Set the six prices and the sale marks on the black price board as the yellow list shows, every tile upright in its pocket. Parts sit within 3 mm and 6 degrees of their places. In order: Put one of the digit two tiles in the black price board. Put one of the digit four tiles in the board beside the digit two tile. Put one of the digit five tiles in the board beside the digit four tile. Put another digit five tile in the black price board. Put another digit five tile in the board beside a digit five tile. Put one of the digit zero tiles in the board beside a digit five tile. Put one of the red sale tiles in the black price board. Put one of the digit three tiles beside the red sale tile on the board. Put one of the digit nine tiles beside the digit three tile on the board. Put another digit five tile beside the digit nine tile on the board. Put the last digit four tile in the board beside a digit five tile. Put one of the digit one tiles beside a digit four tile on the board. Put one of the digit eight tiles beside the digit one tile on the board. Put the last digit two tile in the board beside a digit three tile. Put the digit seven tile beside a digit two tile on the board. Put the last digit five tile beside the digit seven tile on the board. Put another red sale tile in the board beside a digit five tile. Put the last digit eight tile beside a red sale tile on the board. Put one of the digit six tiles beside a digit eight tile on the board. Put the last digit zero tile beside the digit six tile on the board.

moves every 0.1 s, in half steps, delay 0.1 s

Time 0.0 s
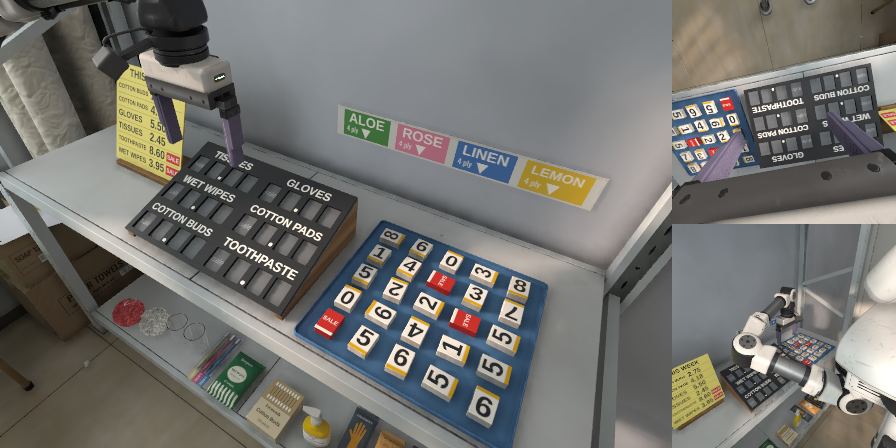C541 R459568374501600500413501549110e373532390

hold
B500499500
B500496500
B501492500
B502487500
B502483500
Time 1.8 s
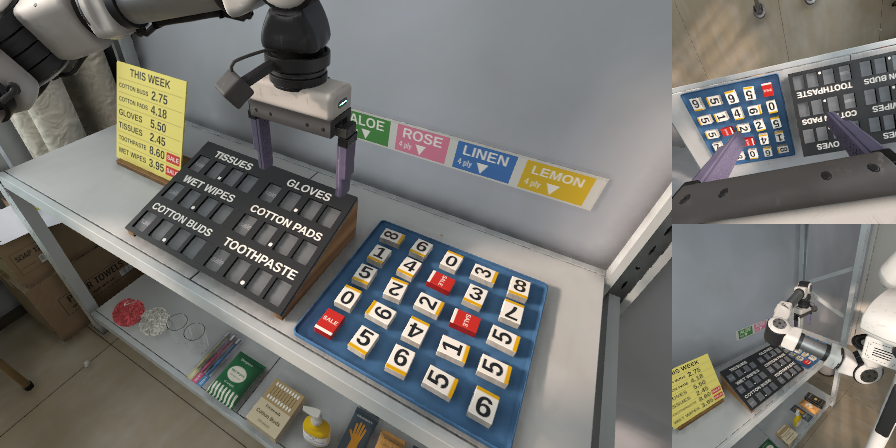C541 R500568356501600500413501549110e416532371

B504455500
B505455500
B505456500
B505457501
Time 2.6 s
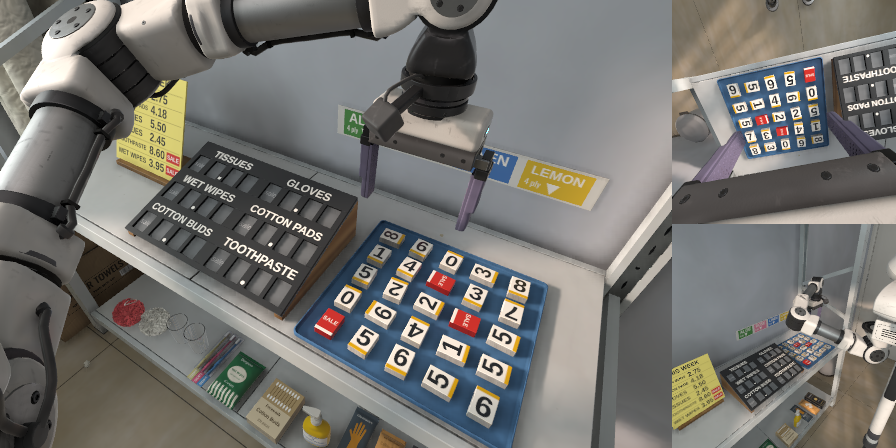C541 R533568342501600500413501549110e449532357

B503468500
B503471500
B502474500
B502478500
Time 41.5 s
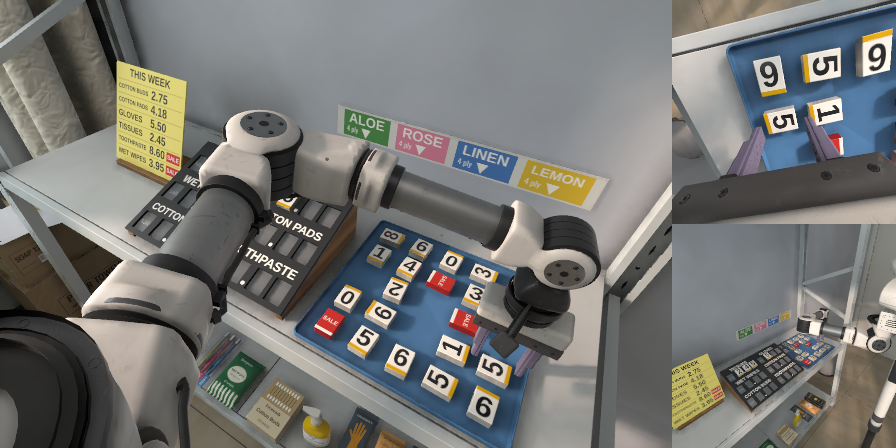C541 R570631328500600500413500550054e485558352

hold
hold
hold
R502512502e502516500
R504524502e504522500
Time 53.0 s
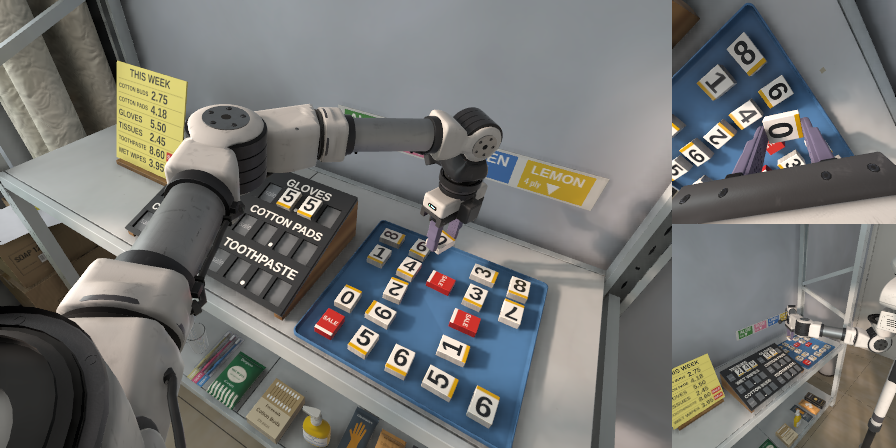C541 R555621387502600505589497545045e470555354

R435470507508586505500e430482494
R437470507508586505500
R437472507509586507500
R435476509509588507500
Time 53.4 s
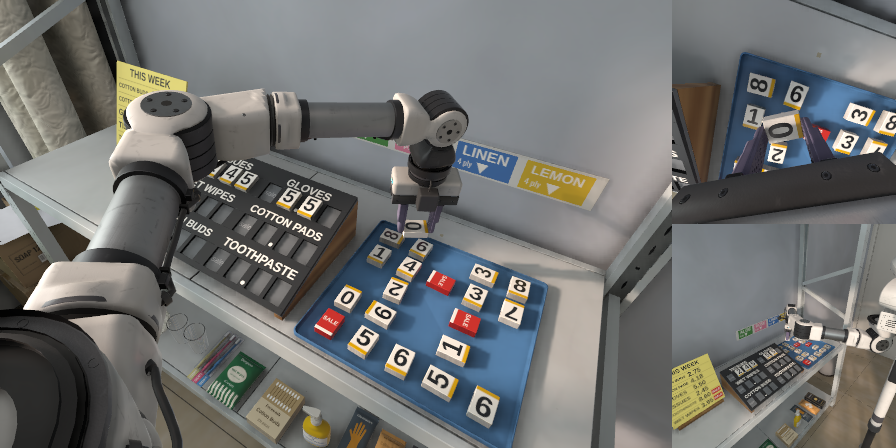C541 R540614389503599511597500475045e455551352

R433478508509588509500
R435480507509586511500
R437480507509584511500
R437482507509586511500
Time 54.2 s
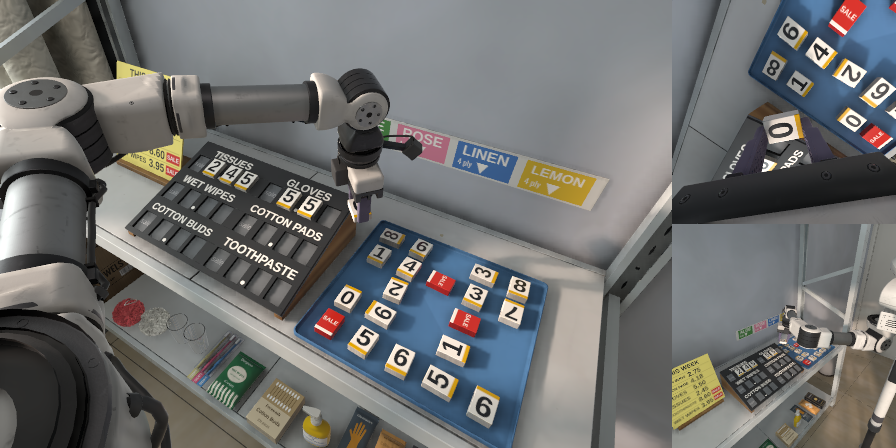C541 R514607392506598521511520403045e428546343

R439496511513582517500
R447506512511572515500
R459516511507558513500
R475524510505536508500
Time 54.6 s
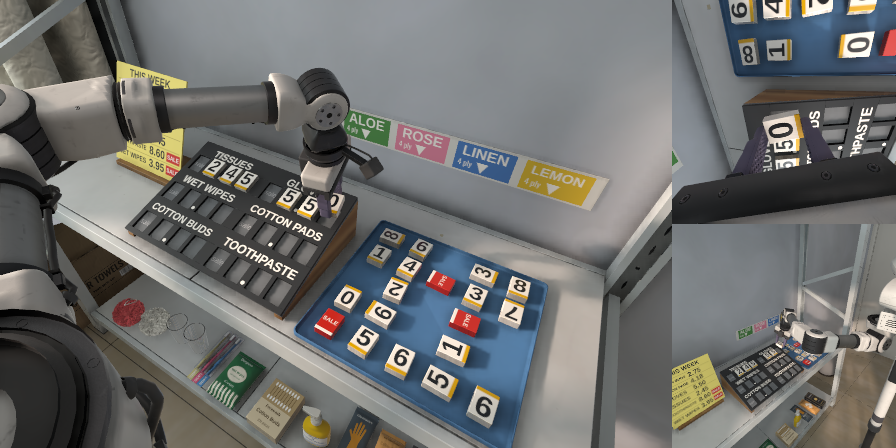C541 R502608395508596525459526413045e419547337

R491526509504516504500
R499516506502506502500
R500506502
hold
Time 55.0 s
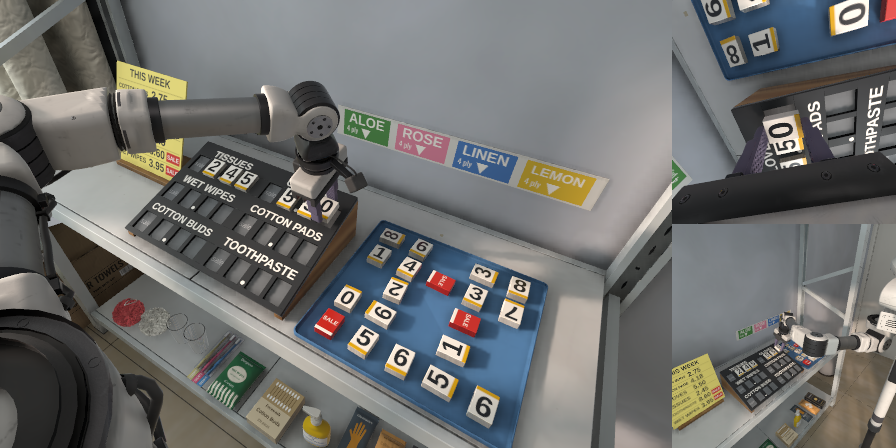C541 R501612396508596526451527417045e418548337

hold
R502508502
R504516504
R504518504
R504512504
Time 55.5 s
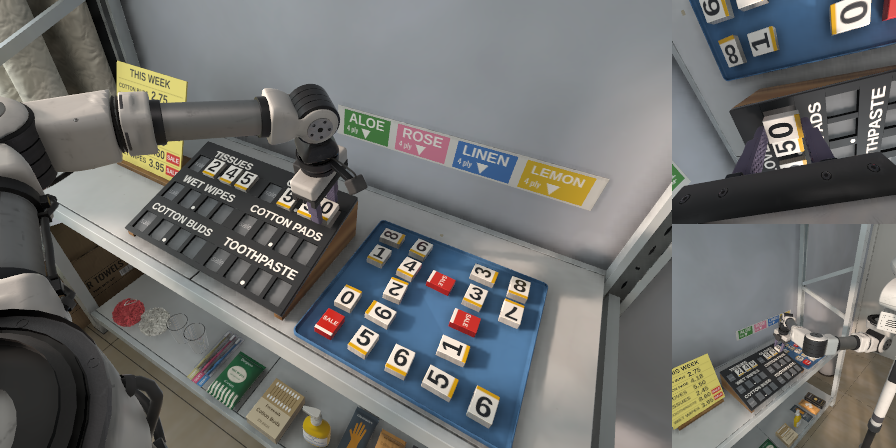C541 R501614397508596526451527417045e419550338

R506508504500500498500
R506506504500500496500
R504508502501502490500
R500510502501504486510
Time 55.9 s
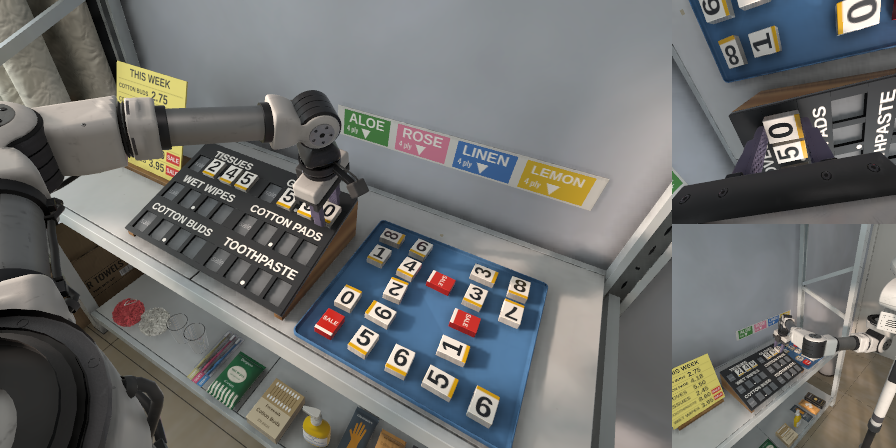C541 R503616398511596527452529417045e418552338

R498508502501504490509
R498502500500502496500
R500500500500500498500
hold
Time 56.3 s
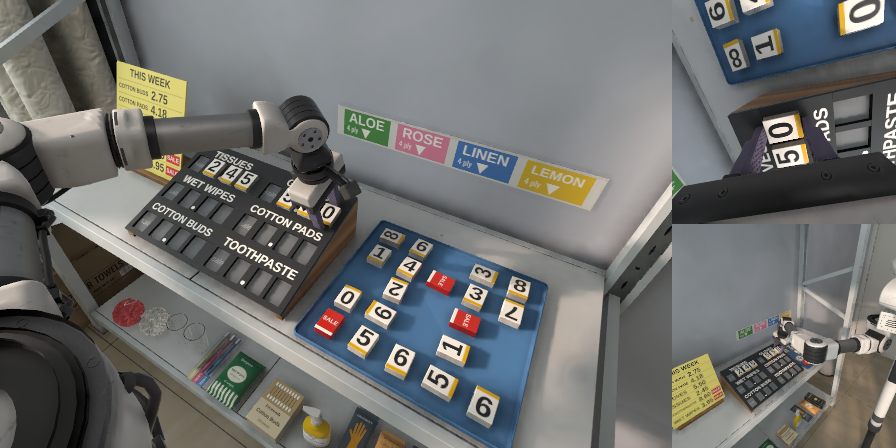C541 R502617398516595527452531418054e416554336

hold
hold
hold
R501486494500502502500
R505474486500508504500
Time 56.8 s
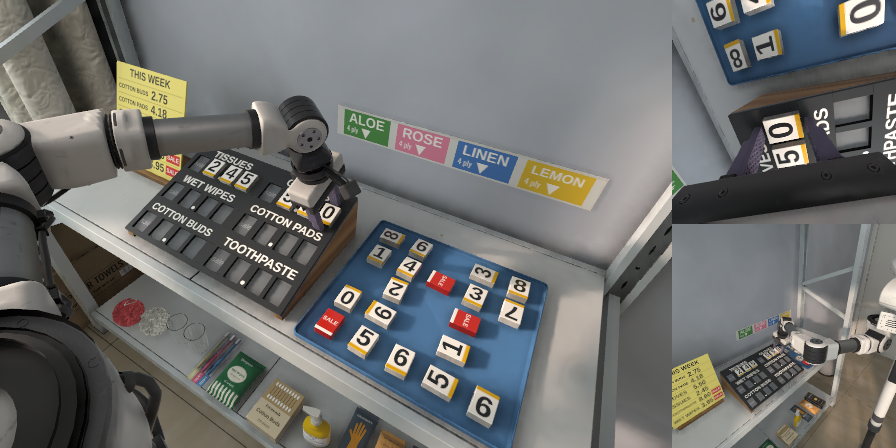C541 R502616397516595527452531418054e416553336

R526474476499526510500
R553484468499544516500
R575500462498560520500
R588510461498570522500
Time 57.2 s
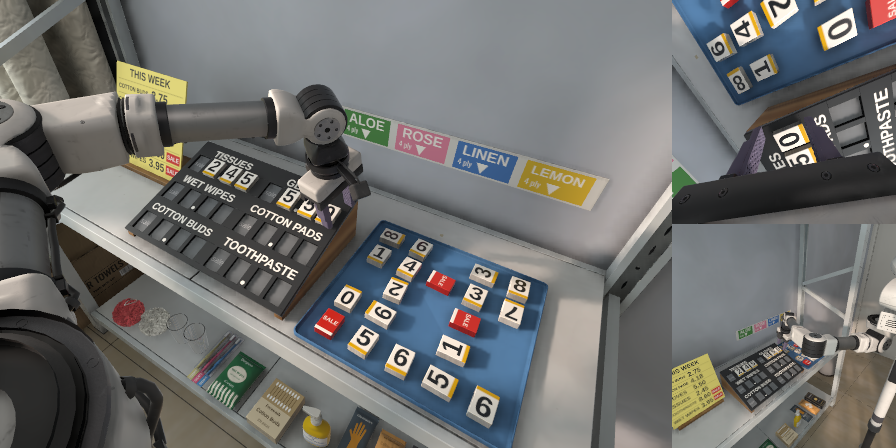C541 R512612391513597522427525436054e423549340

R594518460496576522500
R596524460494576522500
R596528460492576519500
R596530462493576517500
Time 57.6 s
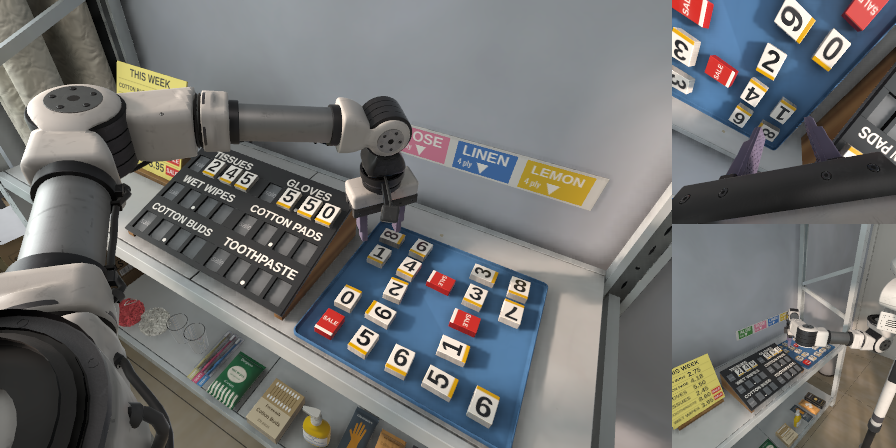C541 R533617382507599512402509485054e443550349

R595534464491576513500
R593538466491576511500
R585540469491568509500
R570538474491556507500
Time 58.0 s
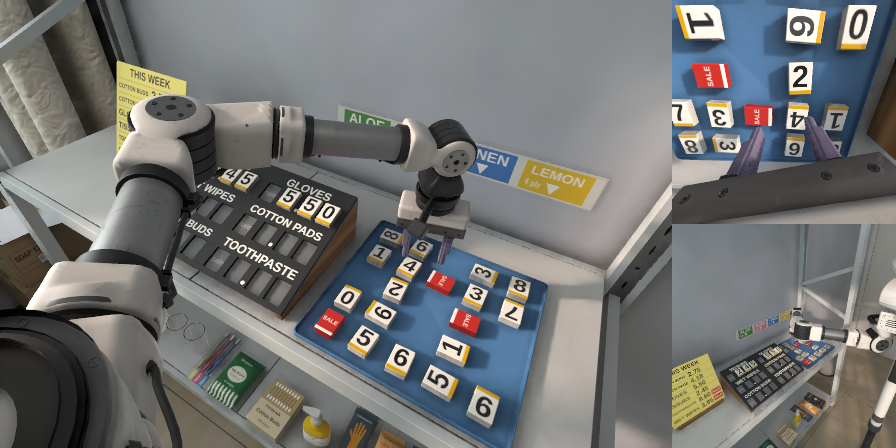C541 R552625375502600503408501538054e464555354

R544536482496536504500
R521530492498518502500
R506516499
hold
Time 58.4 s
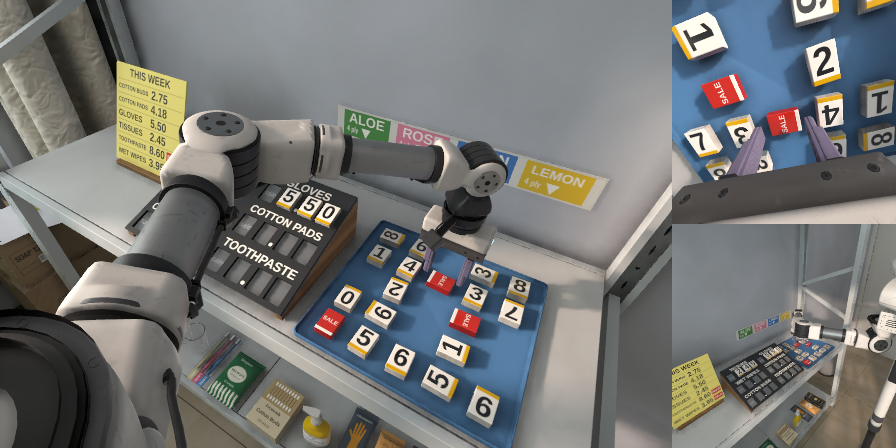C541 R558631372500600500416500554054e472559354

hold
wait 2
R500510502
R499522506
R500526504
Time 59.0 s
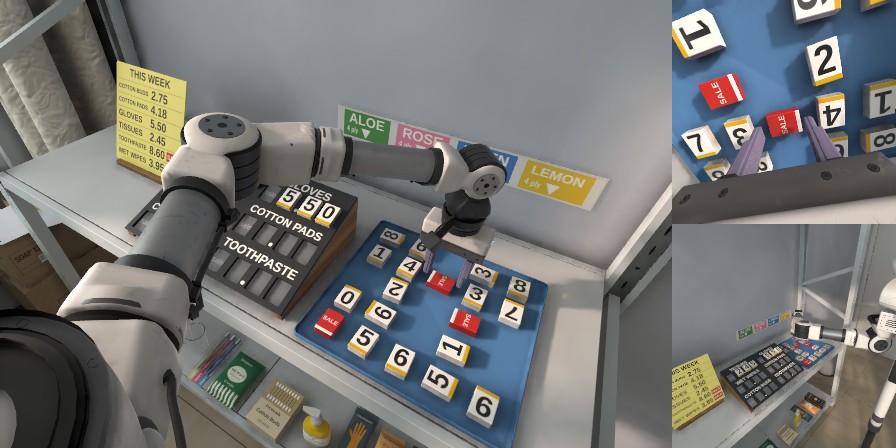C541 R558633373500600500416500554054e472560354

R500520502500502500486
R500512500
hold
hold
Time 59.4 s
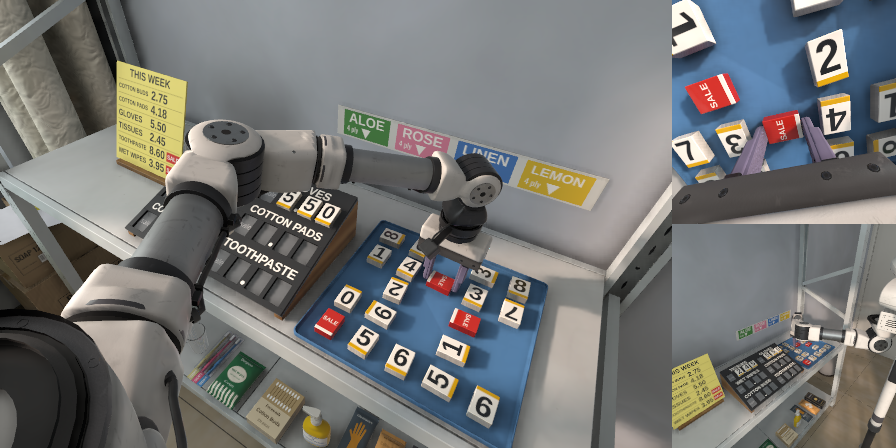C541 R558636373500600500416500554045e472562354

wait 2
R500502500500498500493
hold
R500502500500500500504
hold
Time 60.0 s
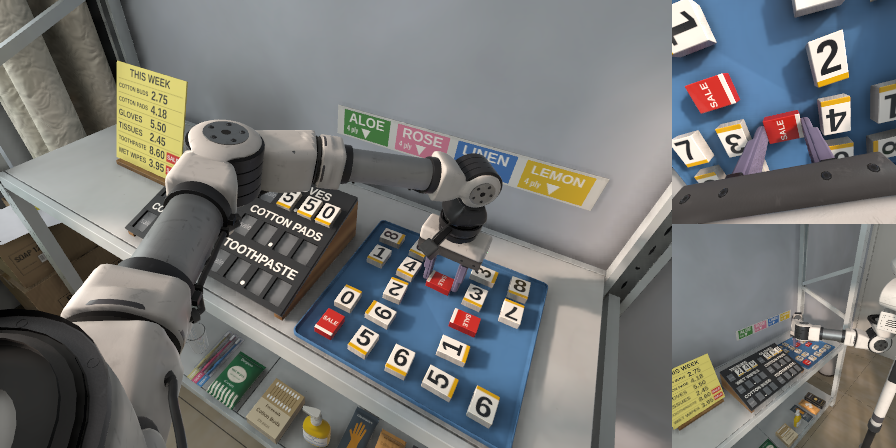C541 R558636373500600500416500554045e472562354

R500492500
R500474500
R494446503502498500500
R479418506502494500500e472462498
R455406514502486498500
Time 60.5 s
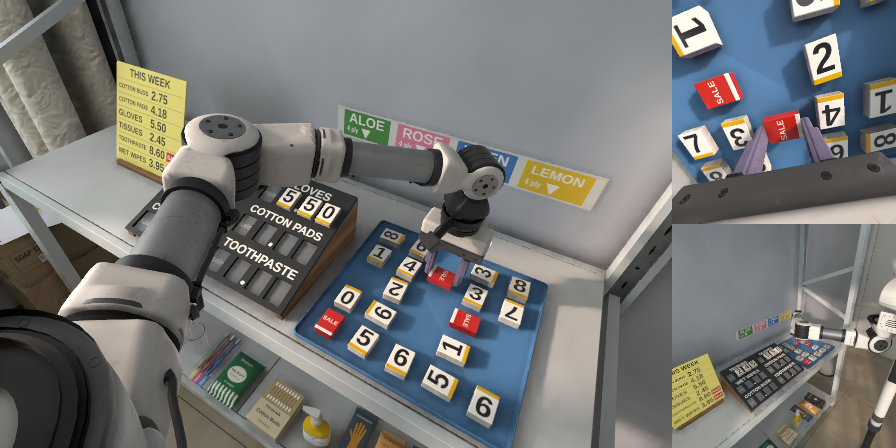C541 R557628373500600501415499553045e469556354

R424416526502476498500
R399434532504468498500
R385454537504462498500
R376470540504460496500
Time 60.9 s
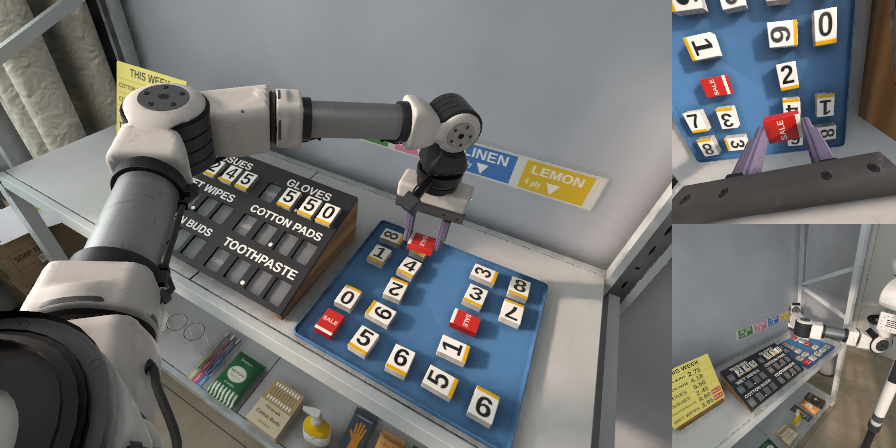C541 R540612379501600504407500536045e450548351

R374480542504460496500
R374486540506460497500
R376492540506460497500
R376496540504462496500
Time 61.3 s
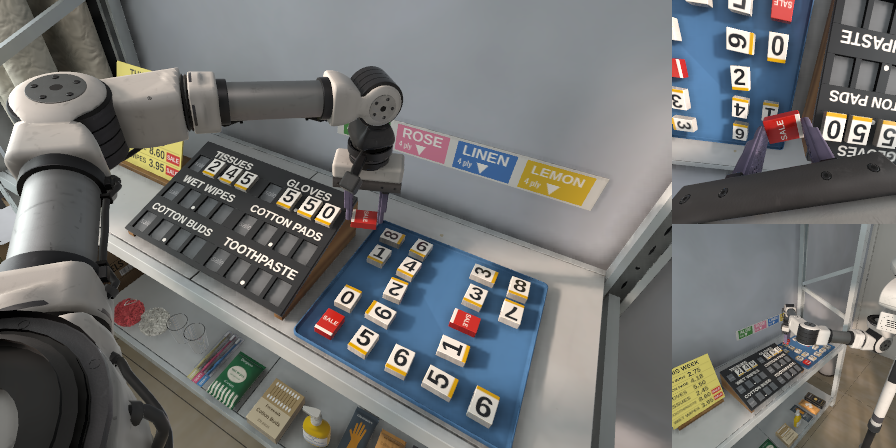C541 R513608388503600509400502507045e428545342

R376498542504462494500
R376502542504460494500
R374504542504460494500
R374506542505460492500
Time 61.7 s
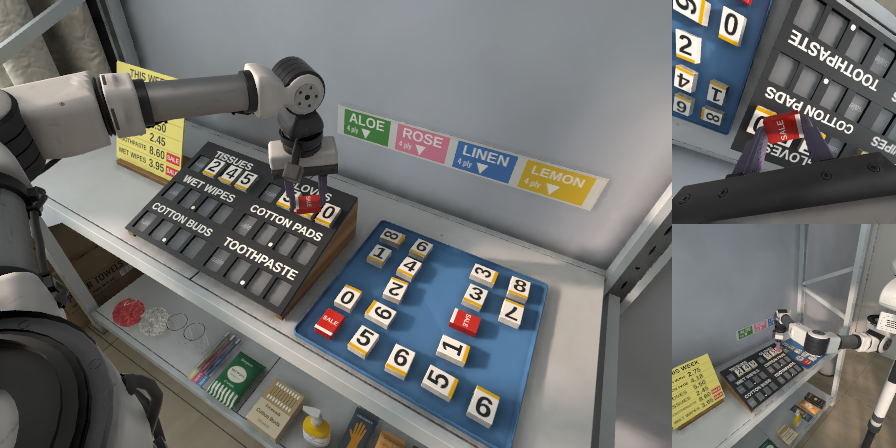C541 R487608397504599513403507478045e412546332

R374506542507460493500
R376508542507460493500
R376510542505460492500
R376512542505460492500
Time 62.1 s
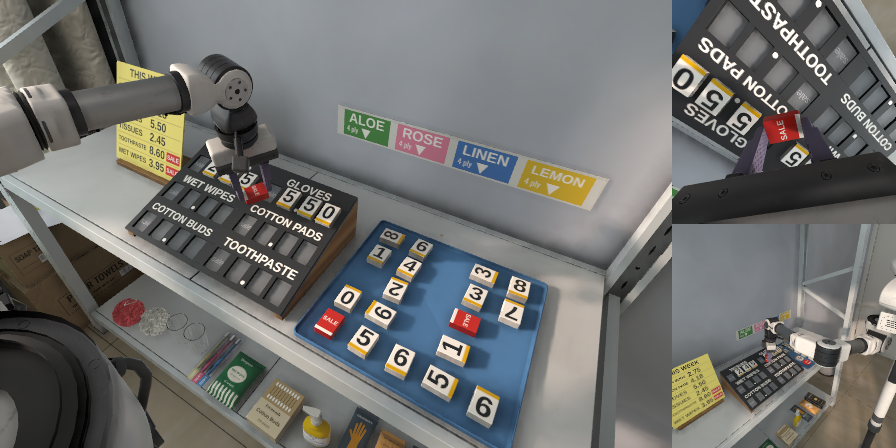C541 R460609406505598518414514451045e402549322

R376514542505462490500
R376516542505462490500
R376518542505462490500
R386520541505464492500
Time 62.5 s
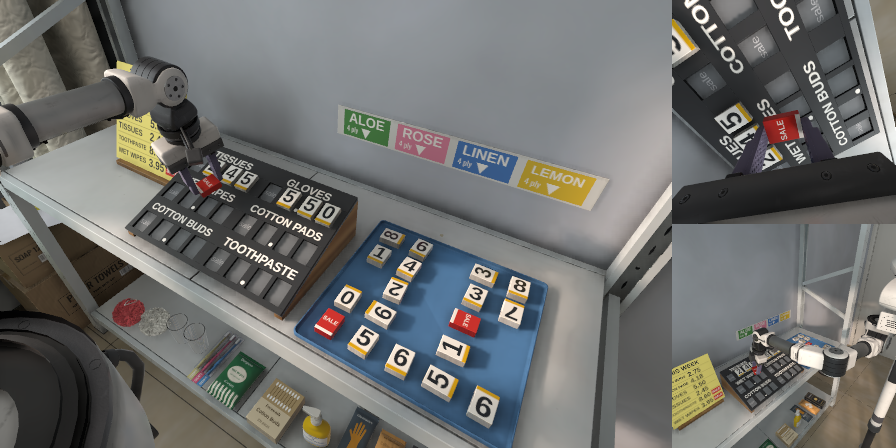C541 R433612415507597522433521429045e397554317

R400522538503468492500
R427524530502476494500
R458524521502486496500
R483518511
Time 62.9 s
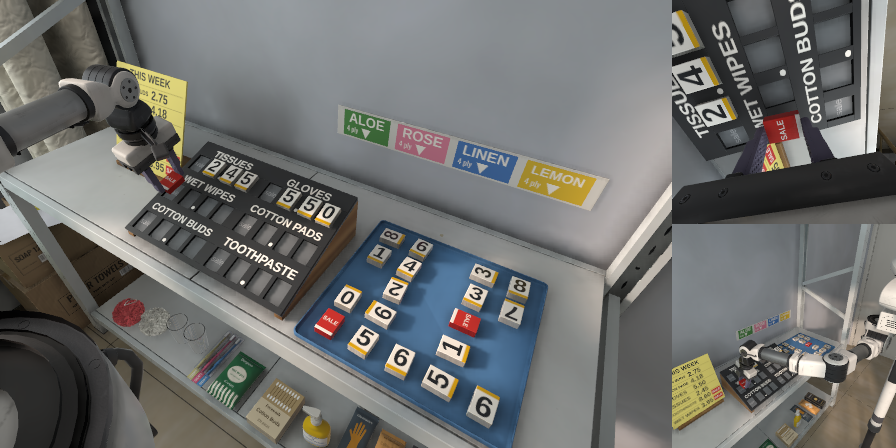C541 R414617422507596525450526417045e397558318

hold
hold
hold
R502508502
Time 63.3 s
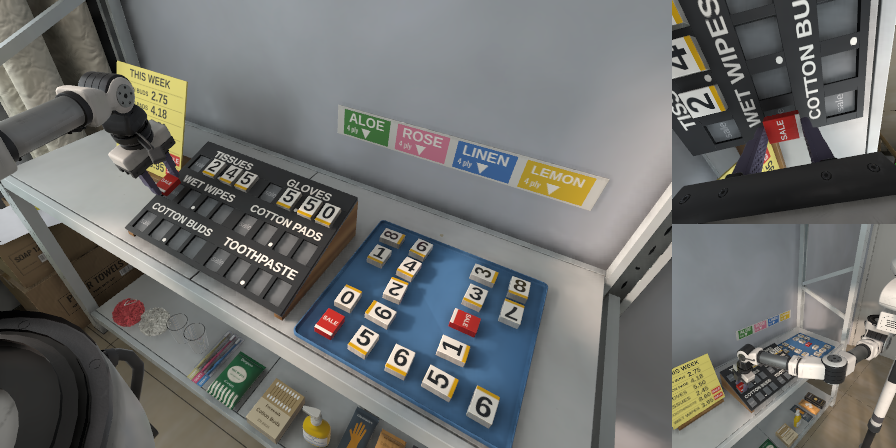C541 R413619423507596526451526417045e397559318

R501516506
R503518506
R506514504
R506508502
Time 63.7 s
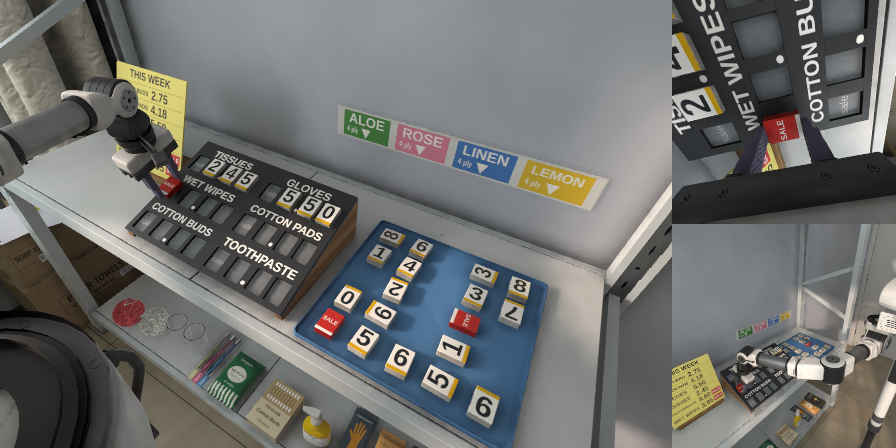C541 R413622424507596526451526417045e398561320

R506506502500500496500
R502508502501502490500
R500510502501504486510
R500506502501504488509
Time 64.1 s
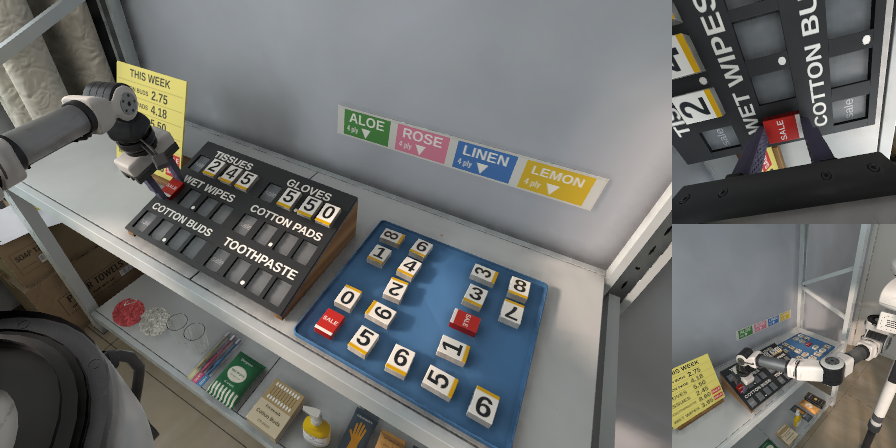C541 R414624424513596526452529417045e398563320

R500502502
hold
hold
hold
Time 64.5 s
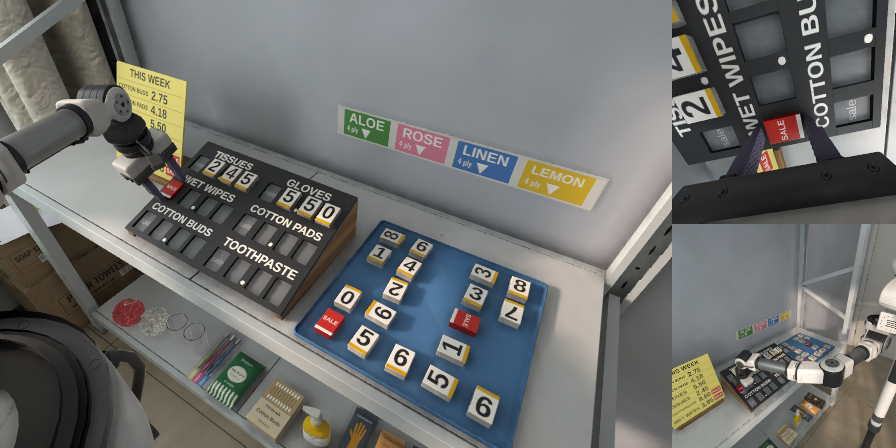C541 R414624425516595526452531418054e398564320

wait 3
R501486494
R507470487
R534458475498500502500
R567456463
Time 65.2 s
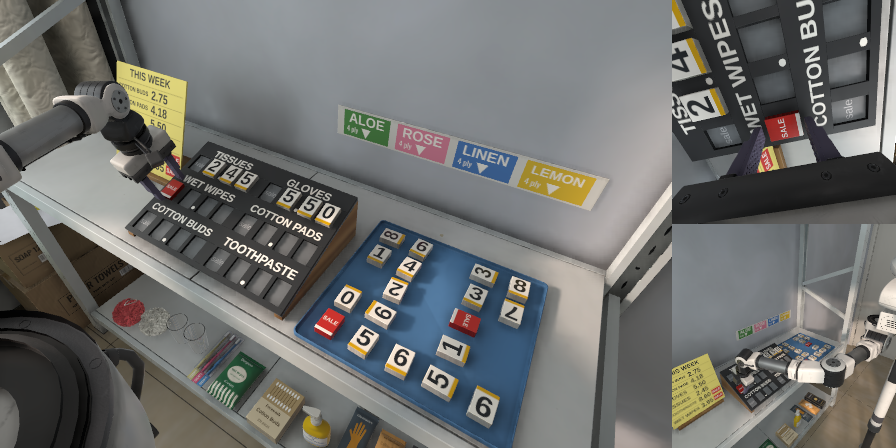C541 R415620423516595526452531418054e396561317

R596462456496500504500e491472485
R612472451494500503500
R622478452492502503500
R624484452492502503500
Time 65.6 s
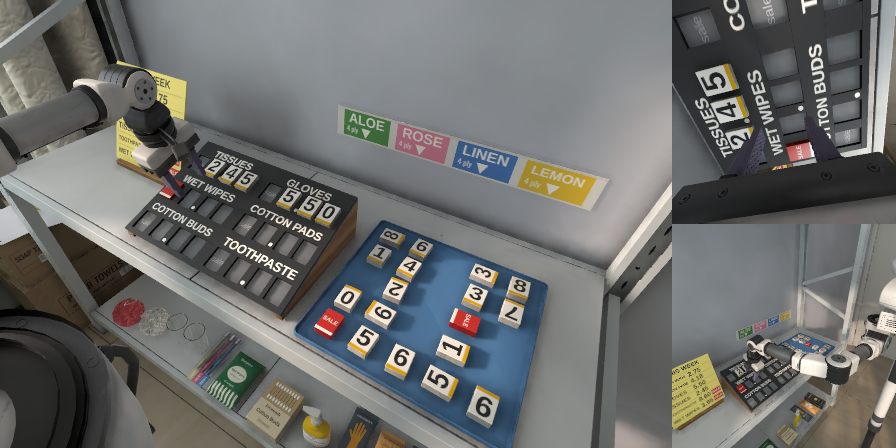C541 R436612413513596523451527417054e396555316

R626488454494500503500
R624492454494500501500
R624492454494500501500
R626492454494502503500
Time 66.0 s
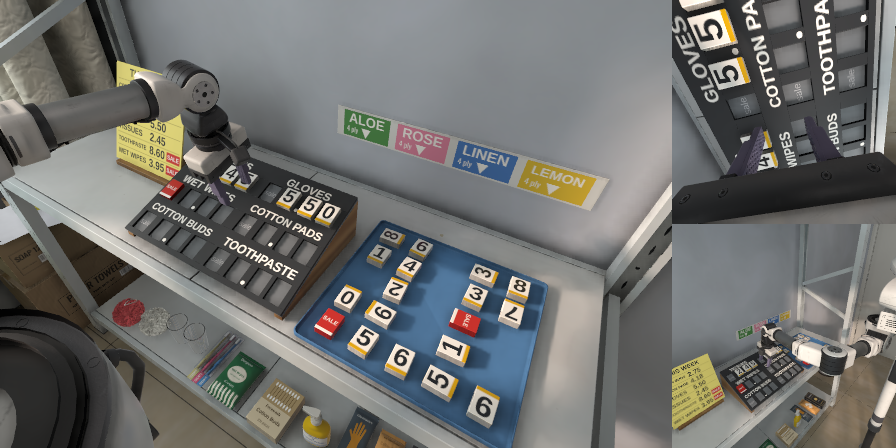C541 R466610402511598518450521416054e402549323

R628494455494502503500
R626496456494500503500
R622498458494500503500
R622500458494502503500
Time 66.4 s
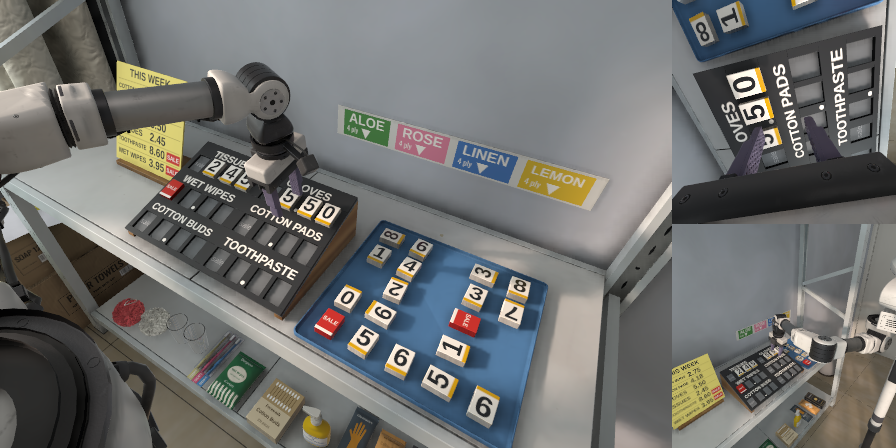C541 R490609394508599514449516415054e415545334

R624502456494500501500
R626502456494500503500
R626504456494500503500
R626506458494502503500
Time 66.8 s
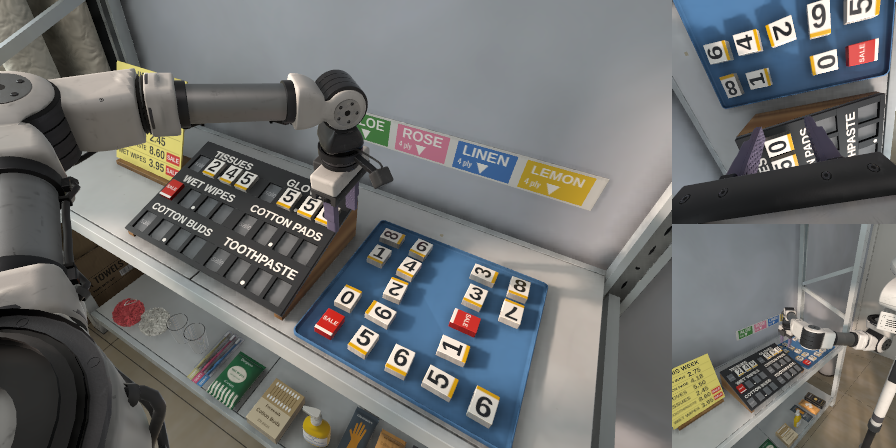C541 R517609384505599509448511415054e434543345

R624510458494502501500
R626512458494500501500
R626518458496500504500
R624522458496500504500
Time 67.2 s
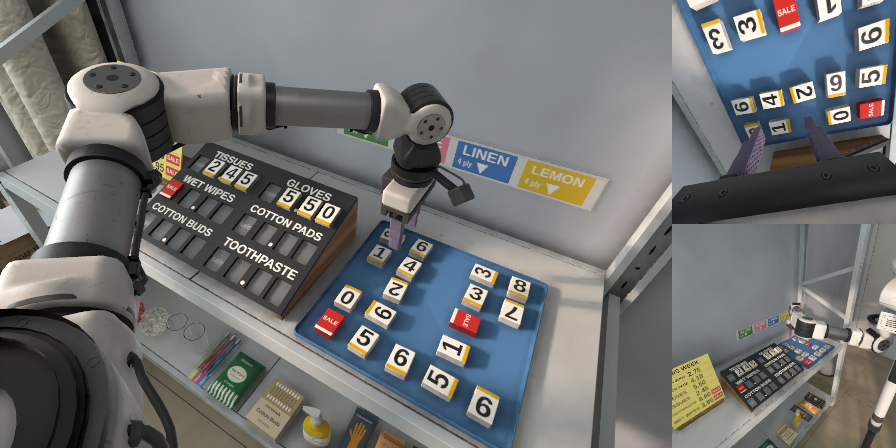C541 R544611375503600505448505415054e458545352

R618534460496500502500
R609546463494502501500
R583562473496502502500
R554570482
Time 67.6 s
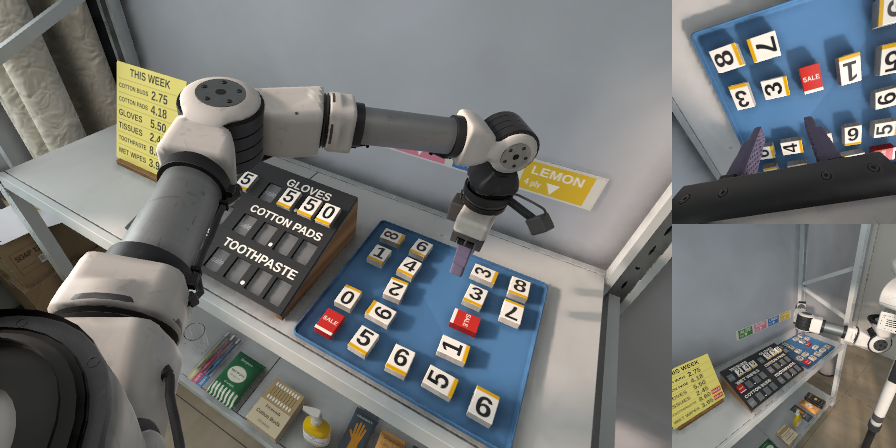C541 R568620366500600500447500415054e481552352

R525558492
R508538499
R500520500
hold
